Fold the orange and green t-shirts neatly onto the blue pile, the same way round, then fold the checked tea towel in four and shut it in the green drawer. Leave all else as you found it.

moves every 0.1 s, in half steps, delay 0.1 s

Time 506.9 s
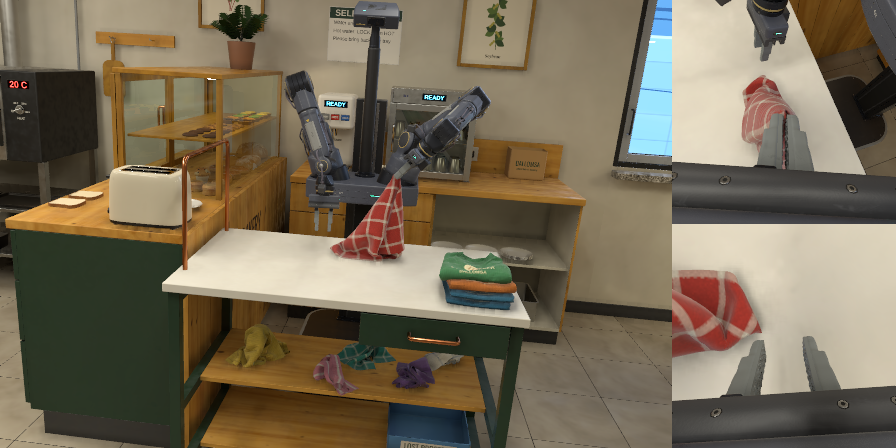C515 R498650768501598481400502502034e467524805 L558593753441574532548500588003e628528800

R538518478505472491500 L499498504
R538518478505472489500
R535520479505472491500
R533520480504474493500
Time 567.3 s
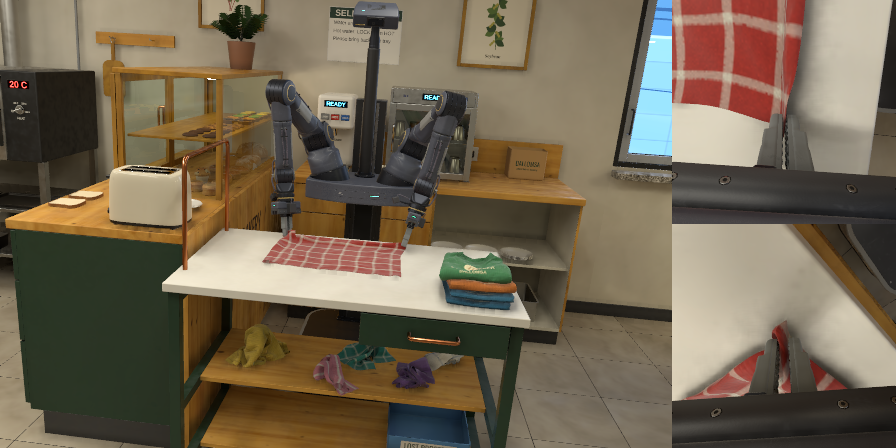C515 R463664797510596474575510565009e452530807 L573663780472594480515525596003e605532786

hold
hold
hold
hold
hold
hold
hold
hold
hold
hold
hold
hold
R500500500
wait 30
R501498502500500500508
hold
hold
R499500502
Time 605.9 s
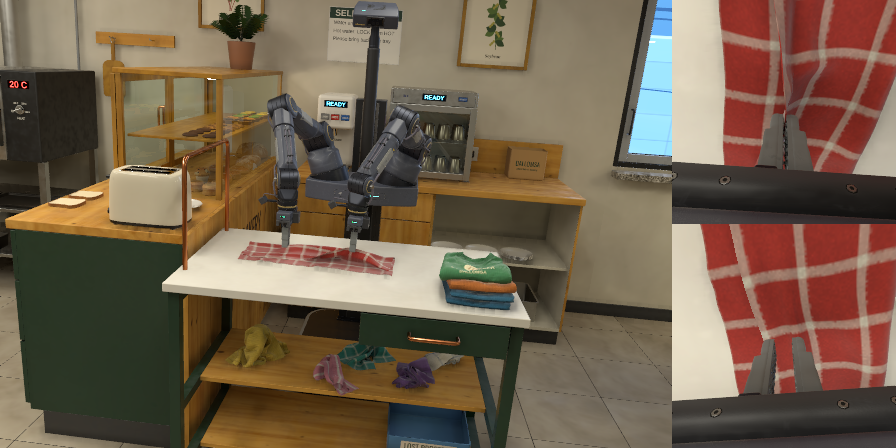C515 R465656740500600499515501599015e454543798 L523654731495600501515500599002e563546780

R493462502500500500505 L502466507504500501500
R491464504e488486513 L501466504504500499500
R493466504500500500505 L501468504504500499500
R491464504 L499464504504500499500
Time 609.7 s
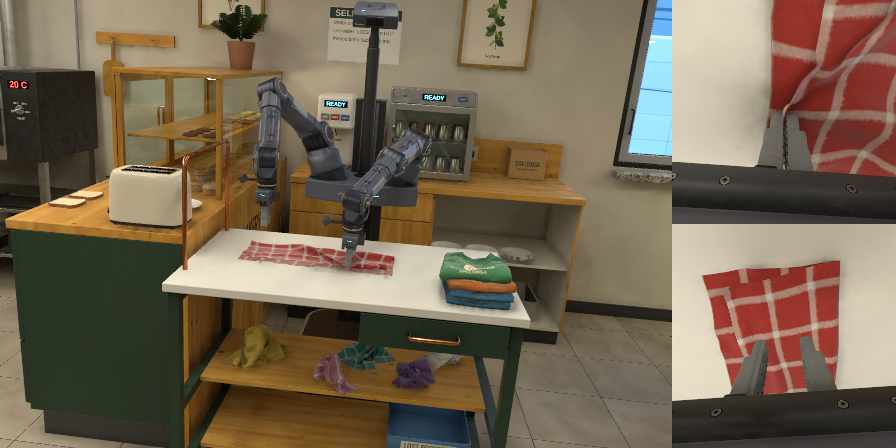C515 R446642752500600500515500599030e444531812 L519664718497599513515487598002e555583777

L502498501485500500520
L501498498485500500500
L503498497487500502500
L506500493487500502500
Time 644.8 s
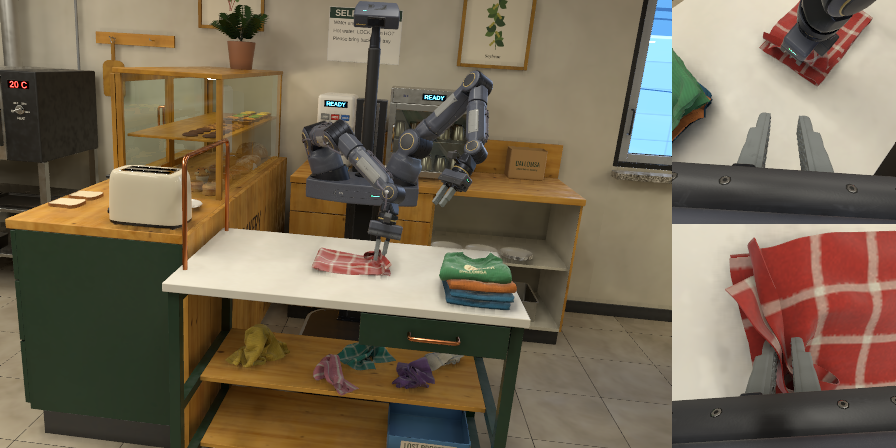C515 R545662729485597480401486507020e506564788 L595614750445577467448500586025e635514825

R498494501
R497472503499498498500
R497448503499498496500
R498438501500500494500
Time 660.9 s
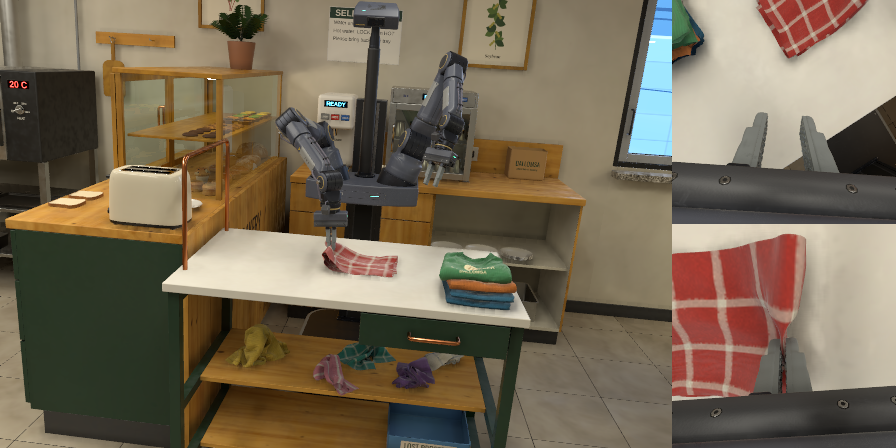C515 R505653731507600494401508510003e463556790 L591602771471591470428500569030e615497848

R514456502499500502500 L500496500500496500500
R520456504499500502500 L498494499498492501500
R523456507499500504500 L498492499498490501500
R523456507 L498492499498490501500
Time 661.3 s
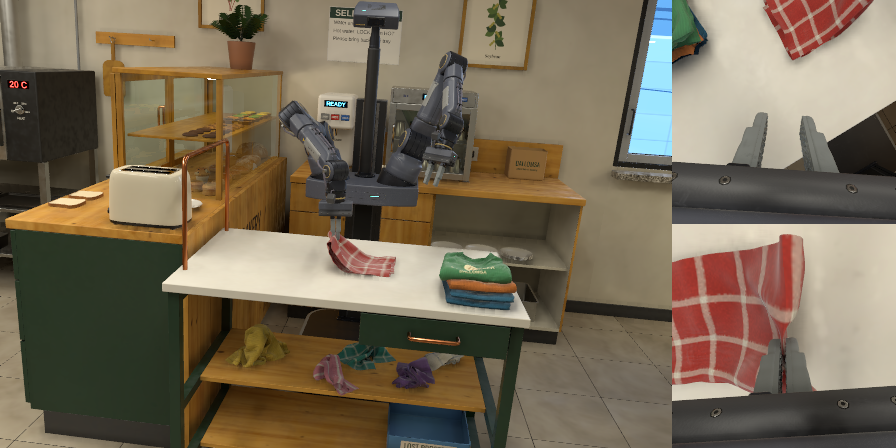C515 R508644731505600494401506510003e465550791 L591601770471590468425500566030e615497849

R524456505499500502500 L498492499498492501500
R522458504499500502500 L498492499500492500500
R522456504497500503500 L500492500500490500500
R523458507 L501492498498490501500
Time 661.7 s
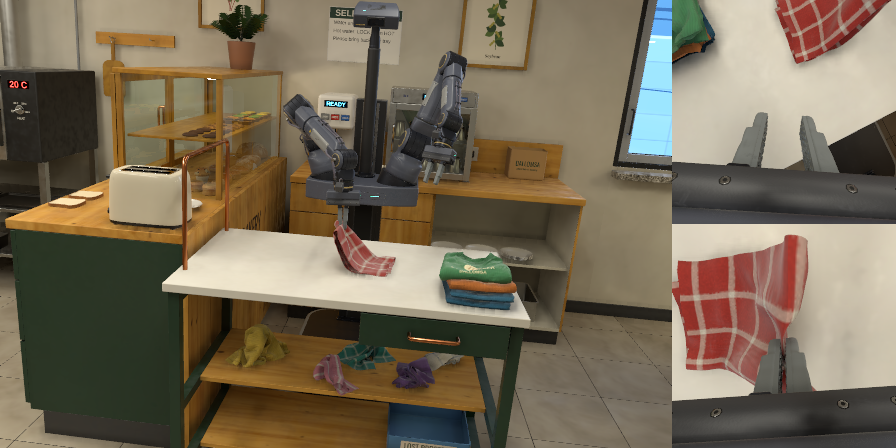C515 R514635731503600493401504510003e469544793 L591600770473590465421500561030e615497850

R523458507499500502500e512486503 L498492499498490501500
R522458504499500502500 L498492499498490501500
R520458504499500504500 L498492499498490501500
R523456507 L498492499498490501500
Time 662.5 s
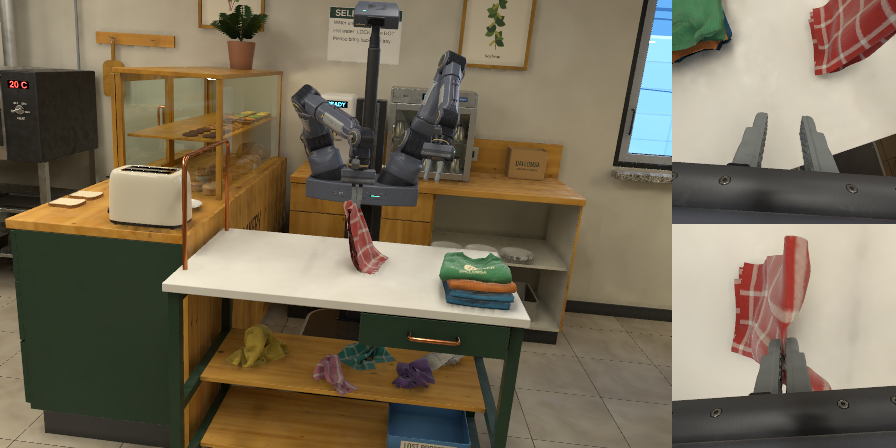C515 R523616733499600492400500510003e476535796 L591597768478588459412500548030e615497854

R483454529496502501500 L494490498498492501500
R482452528496500501500 L494490498498490499500
R484452527496500501500 L494490500498490499500
R484452527e477472529 L496492501498492499500
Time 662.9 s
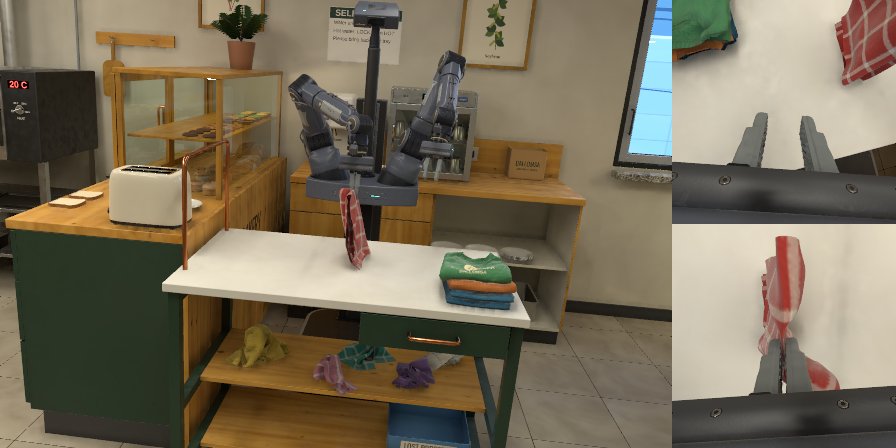C515 R520606739499599488401500511003e473527802 L589595767480588457409500541030e615497855

R483454529498500499500e478474527 L496492499498492501500
R482454526496502501500e479472529 L494492498498490501500
R482454526e482472532 L494490500498490499500
R483452529498500501500 L494490500500492500500
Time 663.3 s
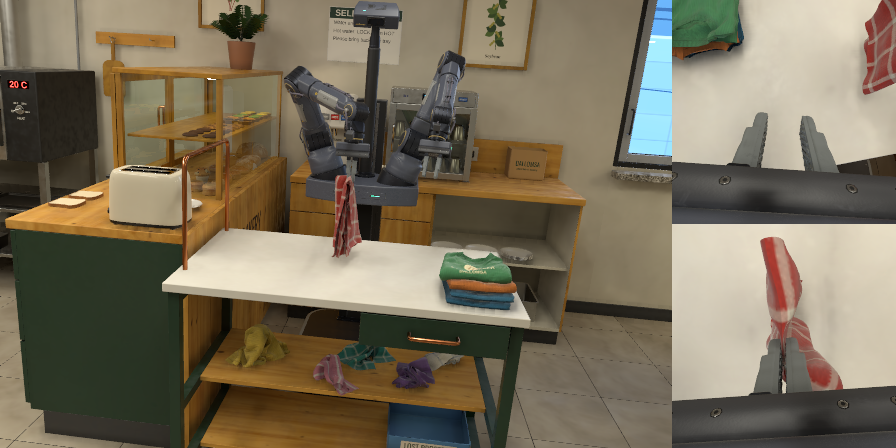C515 R517596744498599485401500512003e468520808 L589593767483587454406500535030e615497856

R483454529496500501500 L496490499499492502500
R483456529 L496492499498490501500
R478460533498502499500 L492492500498492499500
R474466538496502499500 L490492499498494499500
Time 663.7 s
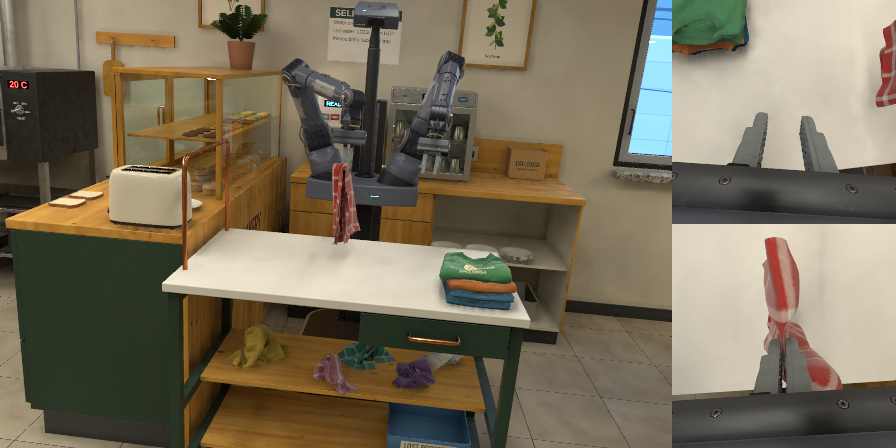C515 R513586751498598483401500512003e463512819 L587592766486587452404500528030e615497857

R473470542 L490492499498496499500
R473470542498500501500 L489492501498496499500
R471468542498502501500 L489492501498494499500
R471470542498502501500 L489492501499494502500
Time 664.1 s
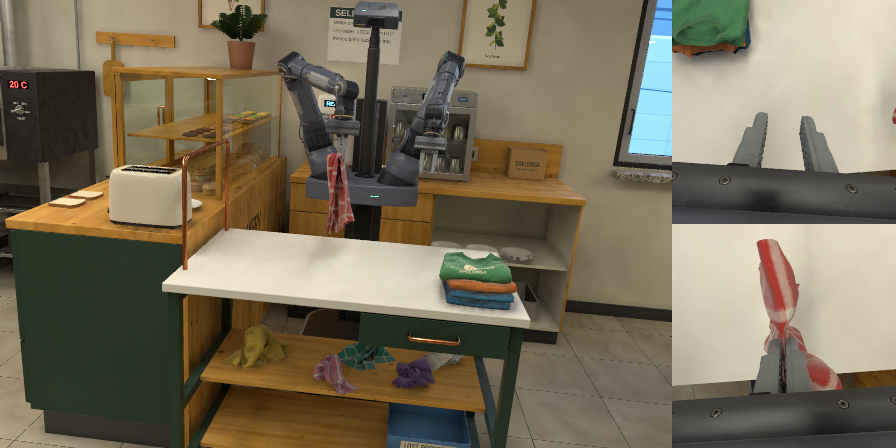C515 R508580759497598480401500513003e460507827 L585590766488586451403500525030e615497857

R473470542496502501500 L490492499499496502500
R473470542 L490492499498496499500
R473468542498500501500 L489492501498494499500
R471470542498500501500 L489492501498494499500
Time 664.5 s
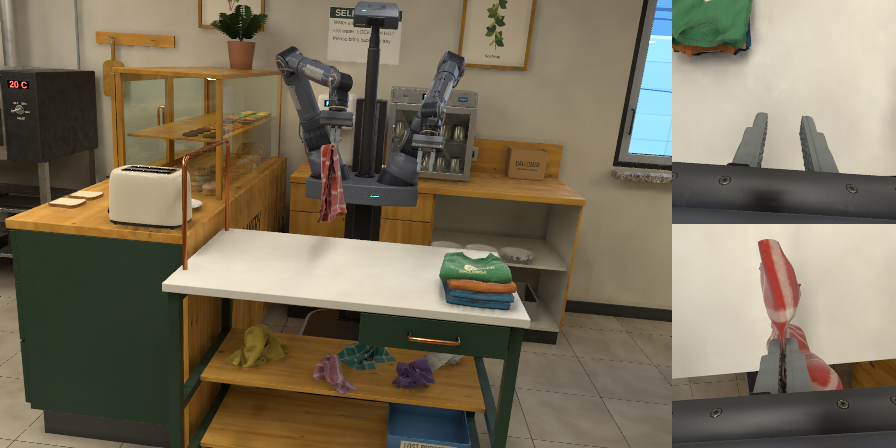C515 R502574768497597478401500514003e457503840 L583589765489586449402500521030e615497857

R472470540498502501500 L489492501498496499500
R473468542498502499500 L489492501498496501500
R473470542498502499500 L492494500499494502500
R474472538496502501500 L492494500500494500500
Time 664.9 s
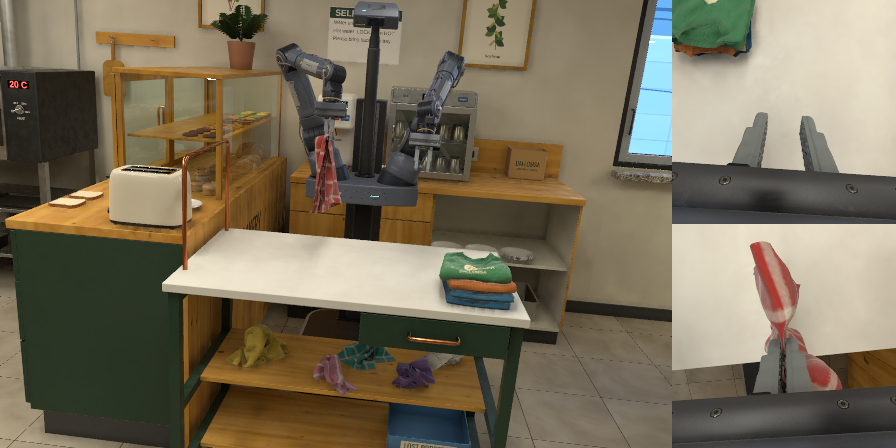C515 R496567776496597476401500515003e456499854 L581587765491585448401500517030e615497856

R485482525 L494494500
hold
hold
L499500502
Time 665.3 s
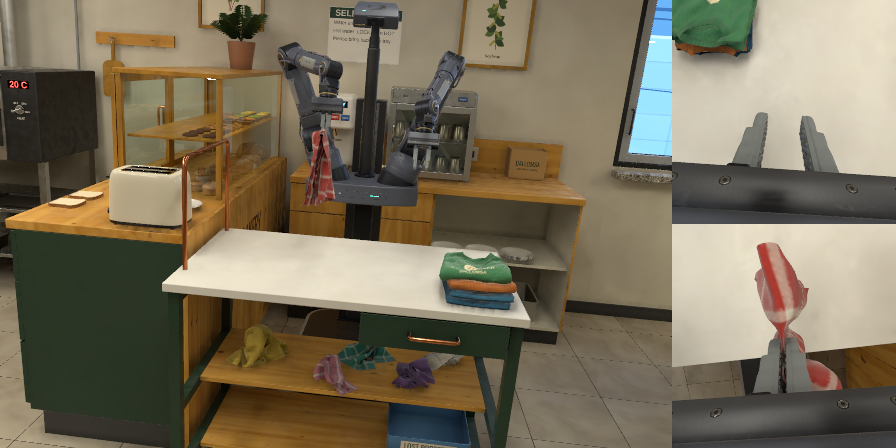C515 R494564780496597474401500516003e456498862 L580587765492585448401500515030e615497856

R499498502
hold
hold
hold
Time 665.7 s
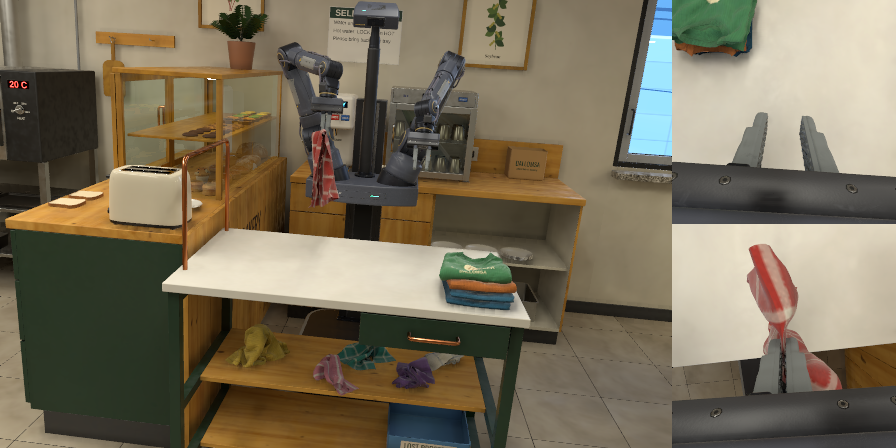C515 R493564780496597474401500516003e456498862 L580587765492585448401500515030e615497856

hold
hold
hold
hold
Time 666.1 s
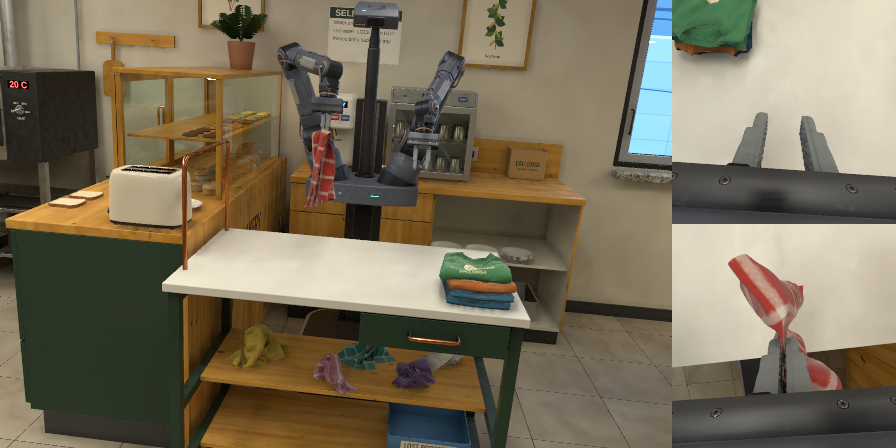C515 R493564780496597474401500516003e456498862 L580587765492585448401500515030e615497856

hold
hold
hold
hold
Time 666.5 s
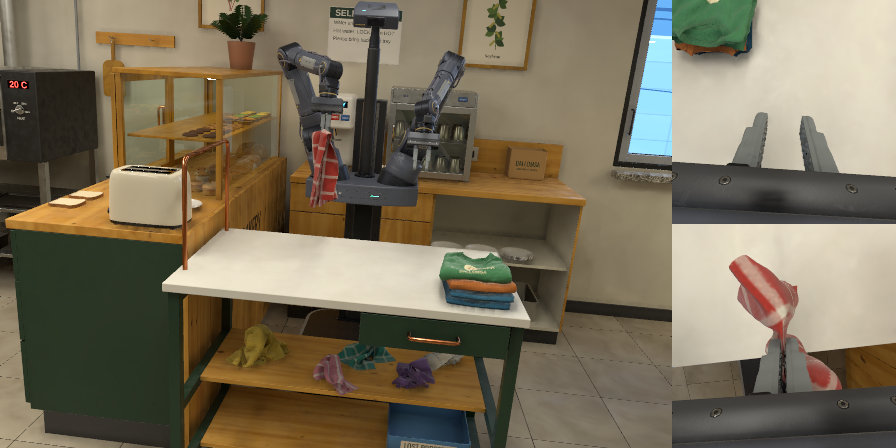C515 R493564780496597474401500516003e456498862 L580587765492585448401500515030e615497856

hold
hold
hold
hold
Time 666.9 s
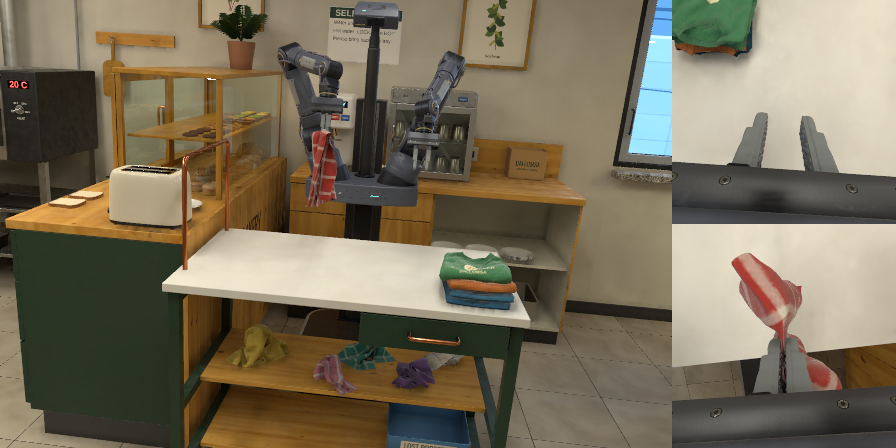C515 R493564780496597474401500516003e456498862 L580587765492585448401500515030e615497856

hold
hold
hold
hold
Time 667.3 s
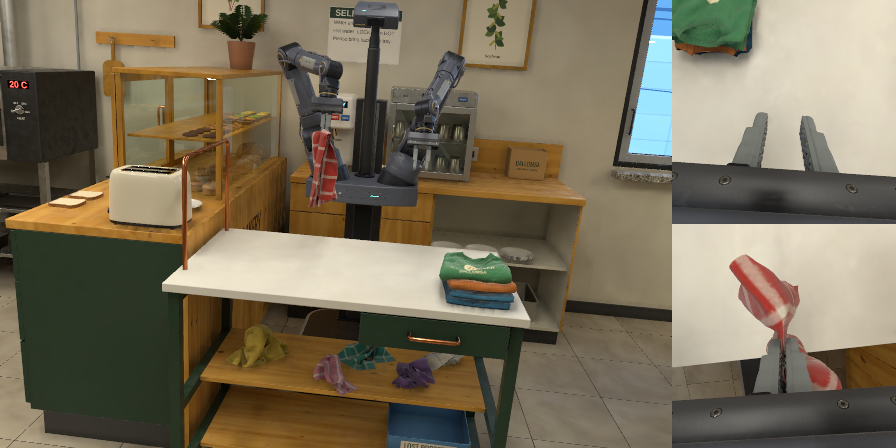C515 R493564780496597474401500516003e456498862 L580587765492585448401500515030e615497856

hold
hold
hold
hold
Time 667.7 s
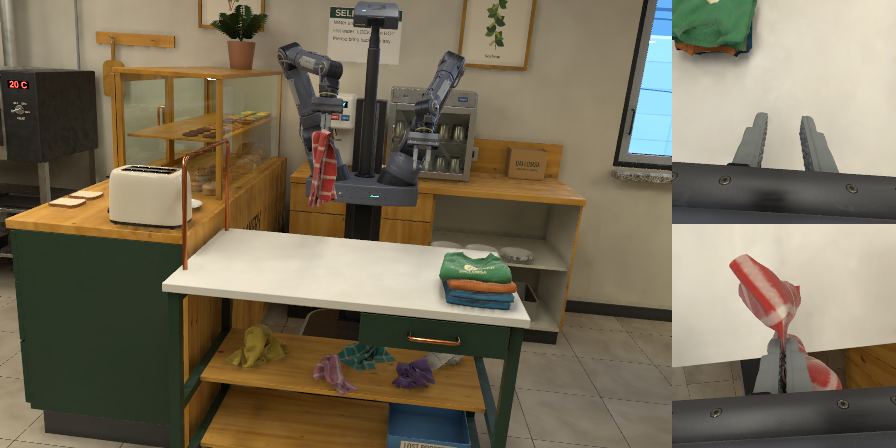C515 R493564780496597474401500516003e456498862 L580587765492585448401500515030e615497856

hold
hold
hold
hold
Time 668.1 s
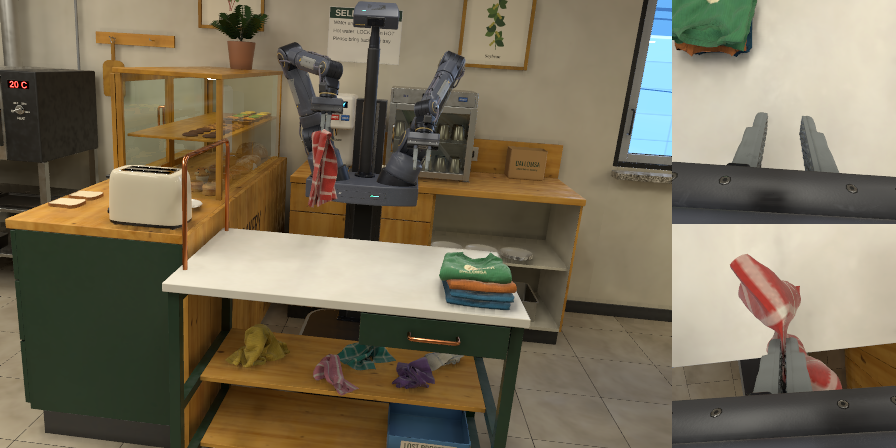C515 R493564780496597474401500516003e456498862 L580587765492585448401500515030e615497856

hold
hold
hold
hold
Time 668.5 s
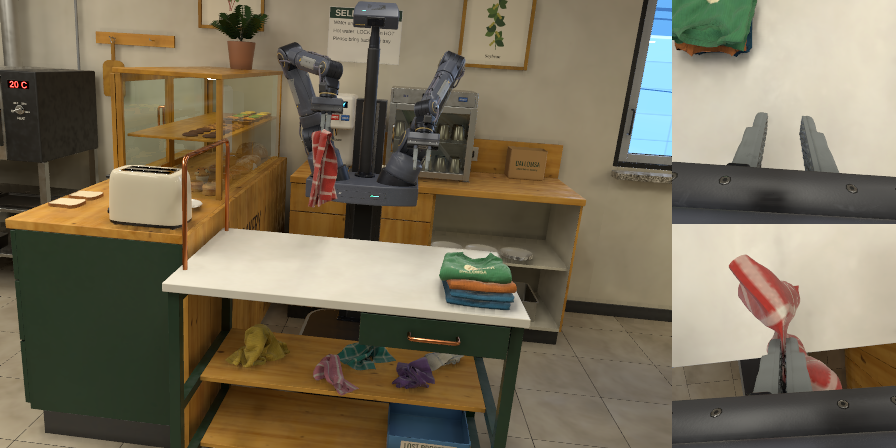C515 R493564780496597474401500516003e456498862 L580587765492585448401500515030e615497856

hold
hold
hold
hold
B500504500
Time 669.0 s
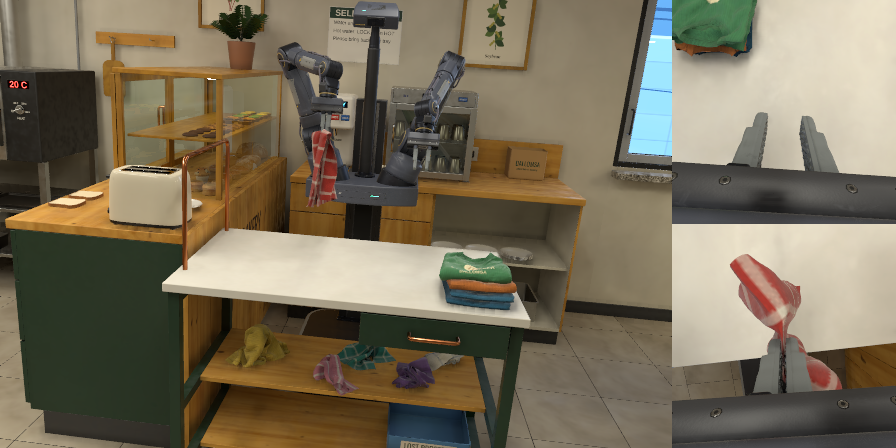C515 R493564780496597474401500516003e456498862 L580587765492585448401500515030e615497856

B500509500
B499515500
B499520500
B499525499
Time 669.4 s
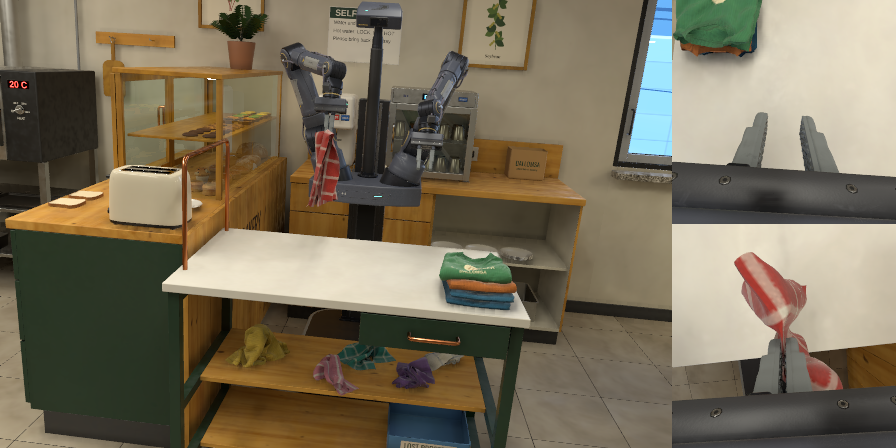C515 R498564780496597474401500516003e460498862 L584587764492585448401500515030e618497855

B499530499
B499534500
B499539500
B498544500
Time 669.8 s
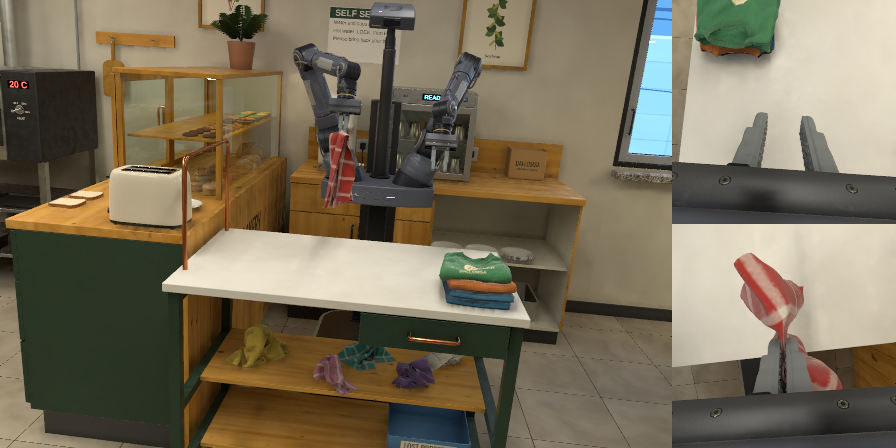C515 R511564779496597474401500516003e472498861 L598587763492585448401500515030e631497854

B498547499
B498551499
B498554499
B498558500
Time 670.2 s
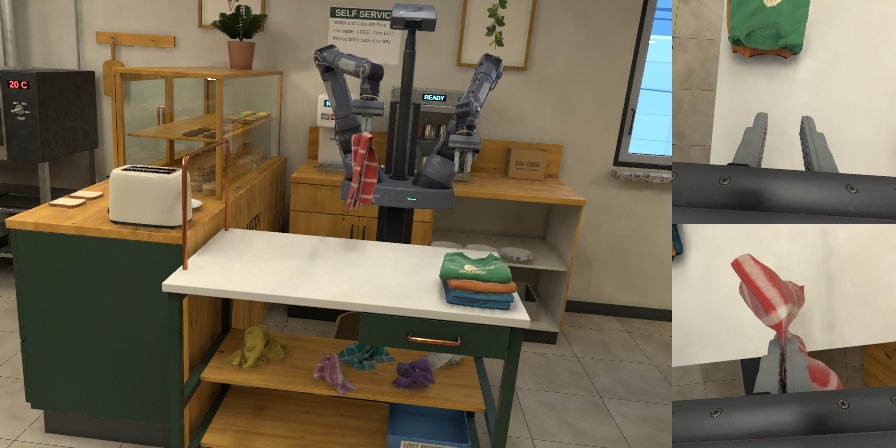C515 R533564777496597474401500516003e493498859 L619587761492585448401500516030e652497852

B498562500
B498565499
B497567499
B497570499
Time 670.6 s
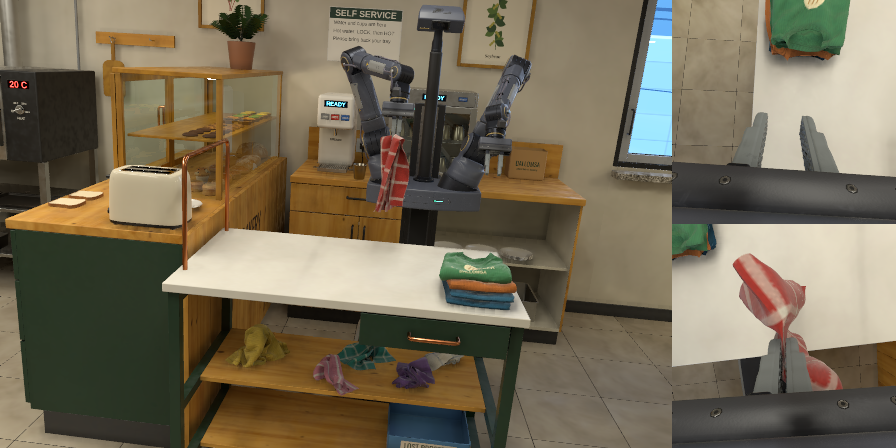C515 R560564774496597474401500516003e519498856 L646587758492585448401500516030e678497849

B497572499
B498572499
B497574499
B497572499
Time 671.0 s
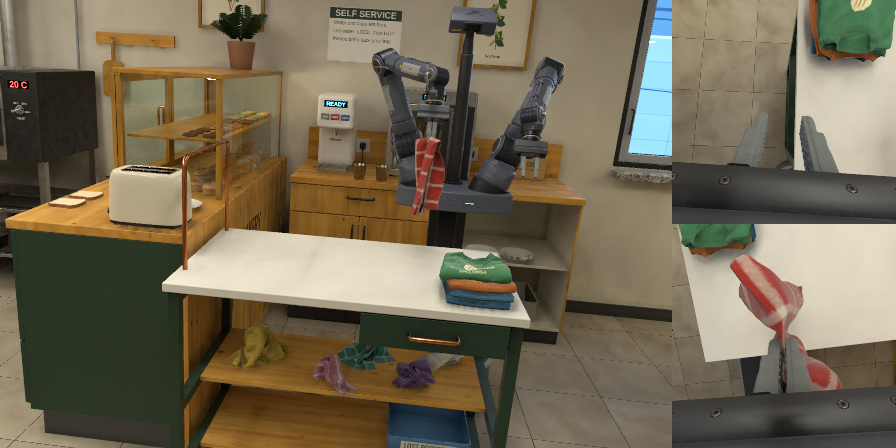C515 R591564771496597474401500517003e550498853 L677587754491585448401500516030e709497845

B497574500
B497574500
B497575499
B498573499
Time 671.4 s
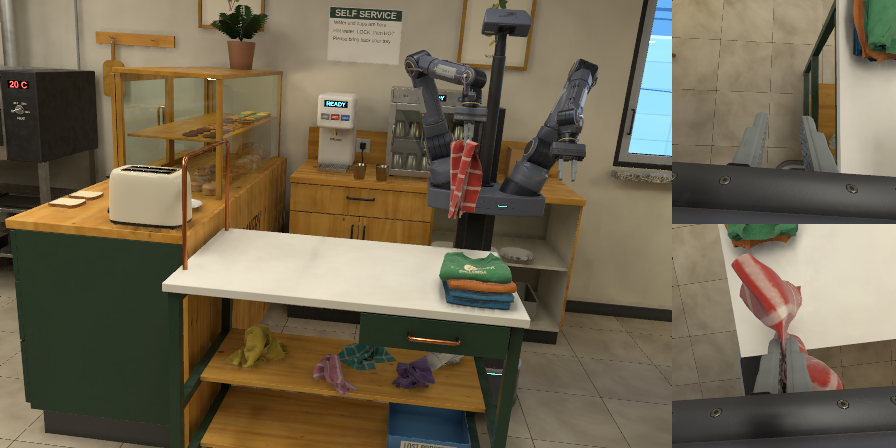C515 R623564767496597474401500517003e582498850 L709587751491585448401500516030e741497842

B498571499
B497570499
B497569499
B498565500
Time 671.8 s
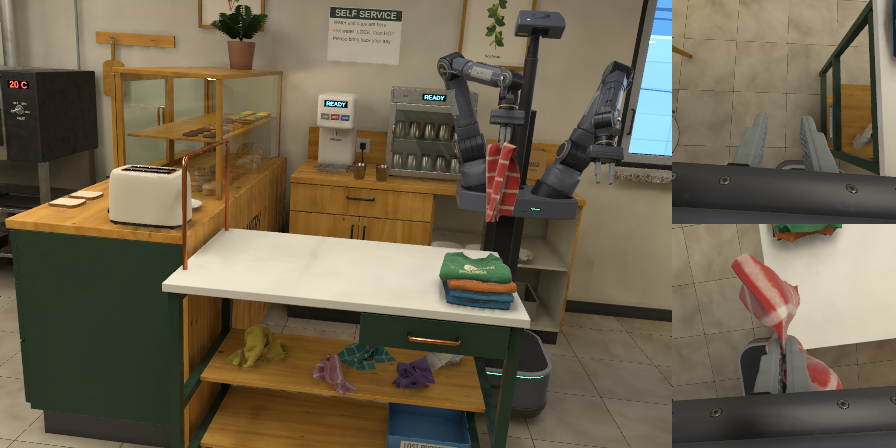C515 R654564764495597474401500517003e614498847 L740587747491585448401500517030e773497838

B498564499
B498561499
B498557499
B498554500
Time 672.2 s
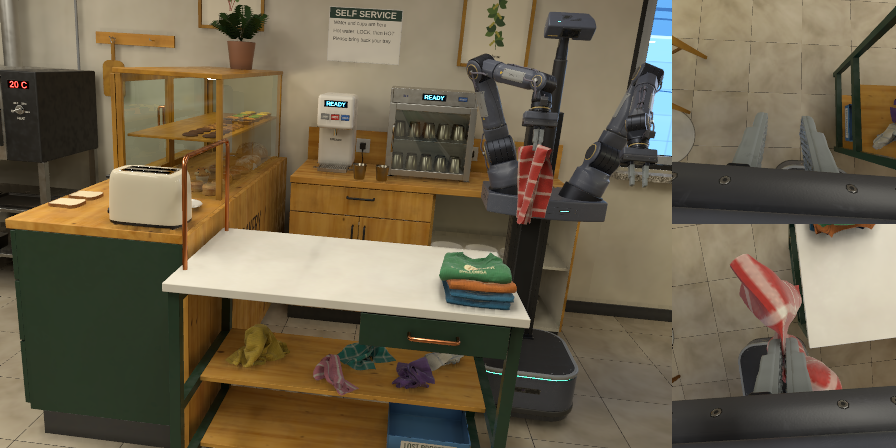C515 R681564761495597474401500517003e642498844 L767587744491585448401500517030e800497835

B498551500
B498545500
B498540499
B499538499
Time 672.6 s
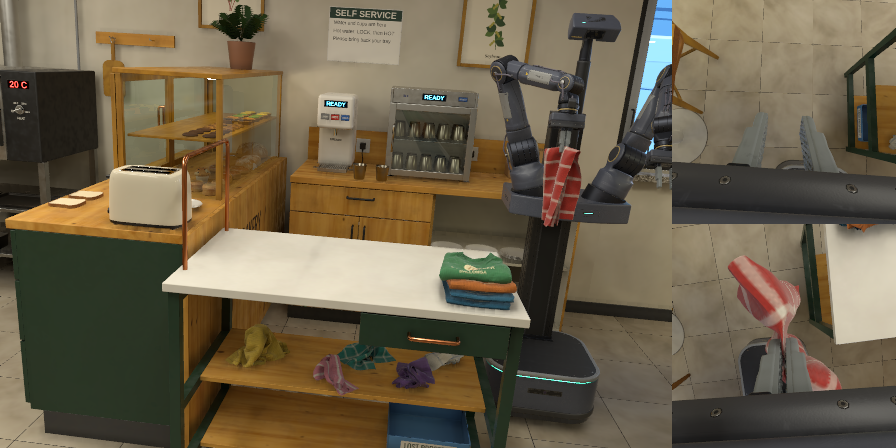C515 R703564759495597474401500517003e664498841 L788587742491585448401500517030e822497832

B499532500
B499528500
B499523500
B499517500
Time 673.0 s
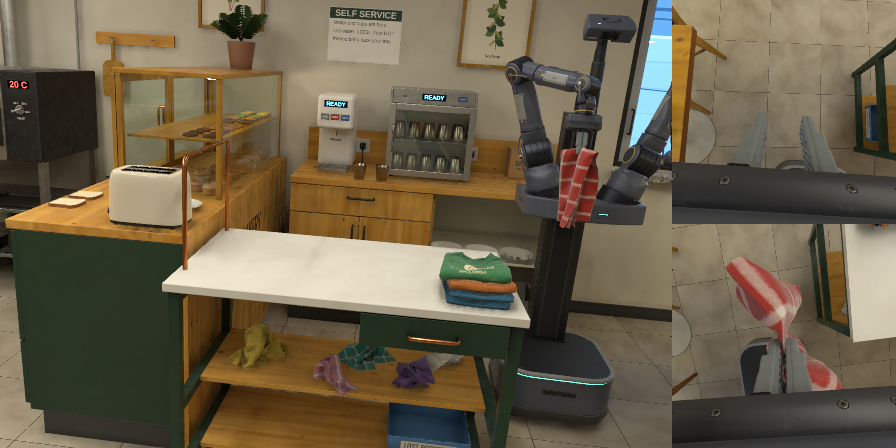C515 R716564757495597474402500517003e678498840 L802587740491585448401500517030e837497830

B499512500
B500508499
hold
B502500500
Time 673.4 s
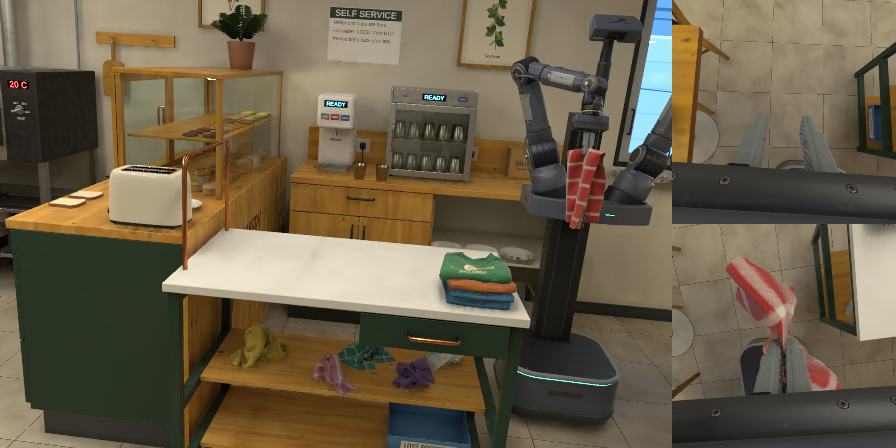C515 R721564757495597474402500518003e684498839 L807587739491585448401500517030e843497829

B506499500
B510500500
B514501500
B518501500
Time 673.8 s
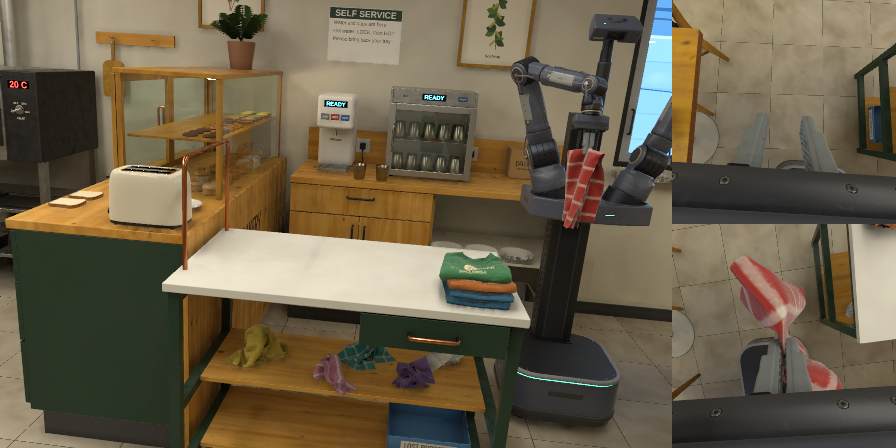C515 R720564754495597474402500518003e684498837 L806587737491585448401500517030e843497827

B521500500
B525500500
B528500500
B531500500
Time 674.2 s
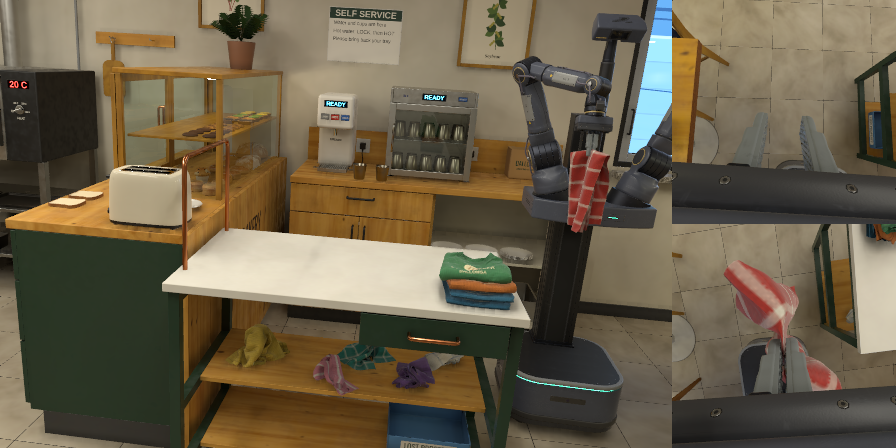C515 R718564742495597474402500518003e682498825 L804587725491585448401500517030e841497815

B535501499
B539501499
B542501500
B545500500
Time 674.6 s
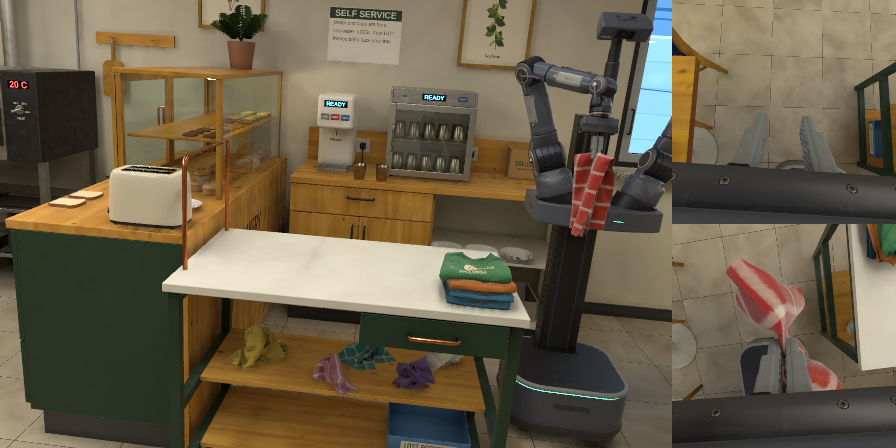C515 R716564728495597474402500518003e681498813 L802587711491585448402500517030e839497803

B547500499
B550501499
B554501500
B557501500
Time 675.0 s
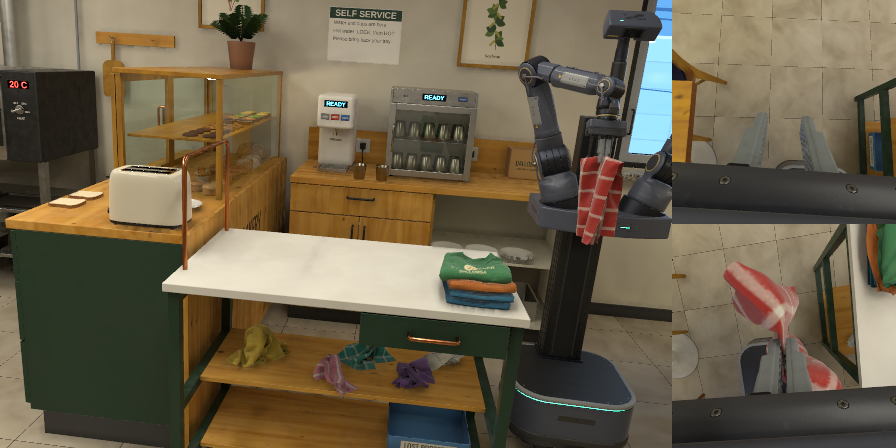C515 R713564707495597474402500518003e678498793 L799587690491585448402500517030e836497783

B559501500
B562501499
B564501499
B566501499
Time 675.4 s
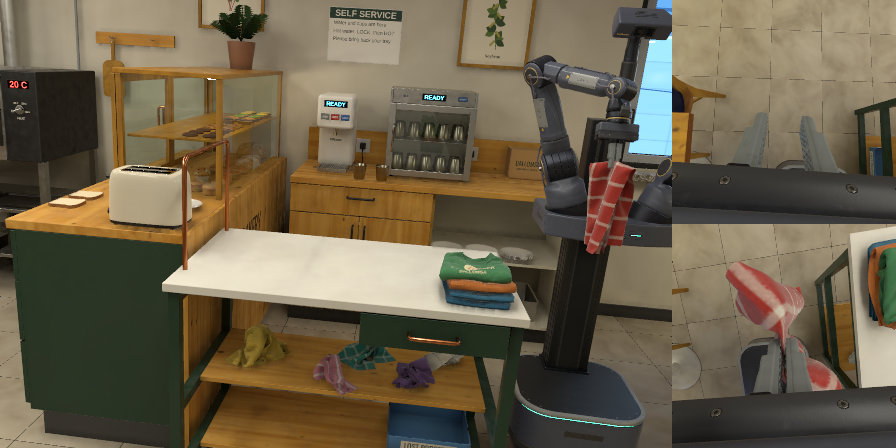C515 R709564681495597474402500518003e674498767 L795587664491585448402500518030e833497757

B568501500
B569501500
B571501499
B571501499
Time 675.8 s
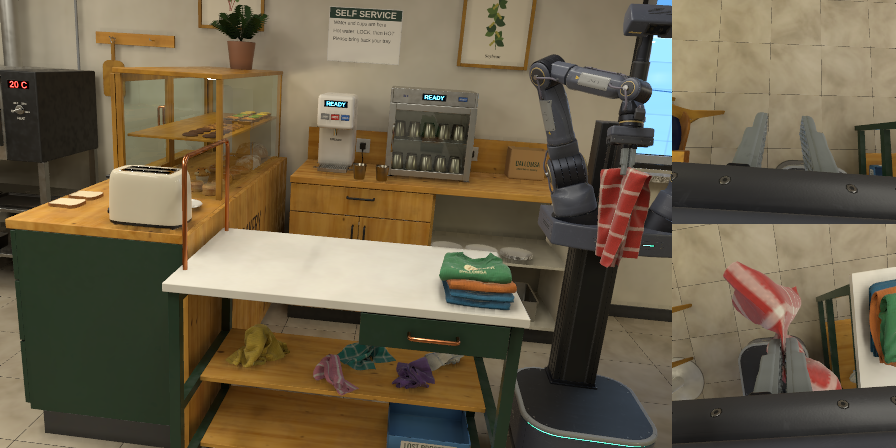C515 R705564652495597474402500518003e670498738 L790587634491585448402500518030e828497728

B573501499
B574501499
B575501499
B574501500
